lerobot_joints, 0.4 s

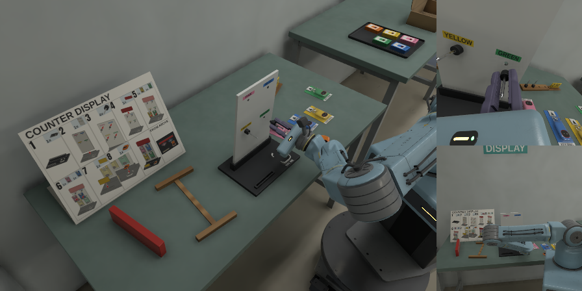R joints -19 87 -46 139 80 -84 -133, 395 -297 159, 42 -90 13, -80 -30 52, 14. Torso joints 528. Base. Camera 897 359 850, -29 -65 -70, -91 41 0
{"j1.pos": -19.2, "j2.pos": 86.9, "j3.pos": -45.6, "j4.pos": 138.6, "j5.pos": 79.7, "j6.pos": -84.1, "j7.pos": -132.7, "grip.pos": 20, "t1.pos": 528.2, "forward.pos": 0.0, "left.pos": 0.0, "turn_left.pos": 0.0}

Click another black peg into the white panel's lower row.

{"j1.pos": -18.3, "j2.pos": 88.3, "j3.pos": -46.9, "j4.pos": 136.9, "j5.pos": 79.7, "j6.pos": -85.0, "j7.pos": -131.4, "grip.pos": 0, "t1.pos": 528.2, "forward.pos": -0.2, "left.pos": 0.0, "turn_left.pos": 0.0}
